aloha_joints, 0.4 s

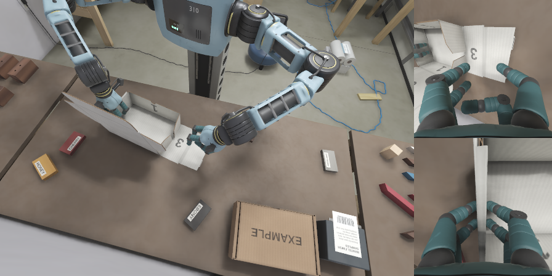R joints 101 35 -112 98 -83 73 149, 481 -133 830, 0 0 -100, -2 100 0, 9, tips 19 -13 131, 19 12 132, -19 12 132, -19 -15 131. L joints 95 68 -97 99 -63 72 117, 479 237 900, 1 -49 -87, -1 87 -50, 44, tips 19 30 131, 19 -30 131, -19 -30 131, -19 -21 85. Torso joints 610. Base. Camera 728 349 1489, -43 -15 -89, -43 90 6
[1.654, 1.183, -1.689, 1.734, -1.096, 1.255, 2.050, 0.39, 0.019, 0.030, 0.131, 0.019, -0.030, 0.131, -0.019, -0.030, 0.131, -0.019, -0.021, 0.085, 1.769, 0.615, -1.960, 1.709, -1.444, 1.275, 2.598, 0.08, 0.019, -0.013, 0.131, 0.019, 0.012, 0.132, -0.019, 0.012, 0.132, -0.019, -0.015, 0.131, 0.610, 0.000, 0.000, 0.000]

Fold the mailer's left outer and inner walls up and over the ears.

[1.516, 1.237, -1.673, 1.592, -0.907, 1.216, 1.764, 0.39, 0.019, 0.030, 0.131, 0.019, -0.030, 0.131, -0.019, -0.031, 0.131, -0.019, -0.021, 0.085, 1.694, 0.799, -1.888, 1.756, -1.359, 1.119, 2.434, 0.00, 0.019, -0.008, 0.129, 0.019, 0.003, 0.128, -0.019, 0.003, 0.128, -0.019, -0.006, 0.129, 0.610, 0.000, 0.000, 0.000]
